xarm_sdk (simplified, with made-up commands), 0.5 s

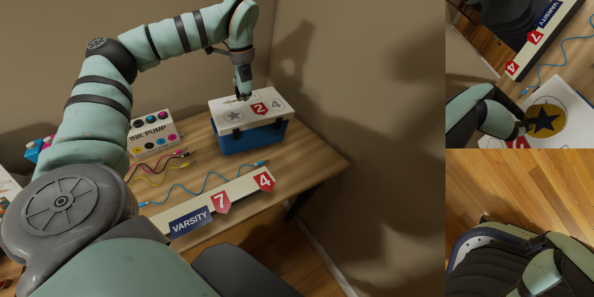R 57 -210 404, 35 82 -45, -28 -37 -89, 81, tips 13 -10 103, 18 89 104, 3 90 105. L 514 289 1046, 31 37 -87, 45 75 48, 0, tips 13 -33 104, 14 -42 105, 5 -38 52. Base. Head 36 44. Camera 132 49 1347, 48 42 -77, 58 -81 -8
right.set_servo_cartesian([57.4, -210.4, 403.6, -117.1, 5.5, -26.1])
right.set_gripper_position(850)
right.move_thumb(12.6, -10.4, 103.3)
right.move_index(17.8, 89.1, 104.3)
right.move_middle(3.4, 89.7, 105.3)
left.set_servo_cartesian([514.1, 289.1, 1046.0, 151.1, 3.8, 147.1])
left.set_gripper_position(0)
left.move_thumb(12.7, -33.0, 103.6)
left.move_index(14.2, -41.8, 104.7)
left.move_middle(5.5, -38.2, 52.5)
base.move(0.0, 0.0, 0.0)
head.move(35.9, 44.0)

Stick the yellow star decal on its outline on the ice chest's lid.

right.set_servo_cartesian([57.3, -210.5, 403.6, -117.1, 5.5, -26.1])
right.move_thumb(12.6, -10.3, 103.3)
right.move_index(17.8, 89.0, 104.3)
right.move_middle(3.4, 89.6, 105.3)
left.set_servo_cartesian([517.3, 292.2, 1030.0, 150.5, 3.9, 147.0])
left.move_thumb(13.8, -37.6, 102.6)
left.move_index(15.1, -35.6, 102.2)
left.move_middle(5.5, -37.7, 52.8)
